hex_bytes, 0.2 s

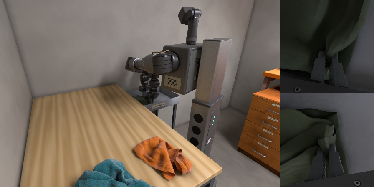R 44 658 1466, 1 100 0, 87 -1 49, 8. L 105 656 1319, -8 98 16, 87 0 48, 9. Base. Camera 1320, 0 39 92, 100 0 0

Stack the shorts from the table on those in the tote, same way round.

7FC7EB7F87F8803806F6F7FD7E78028097F0800F43800800800
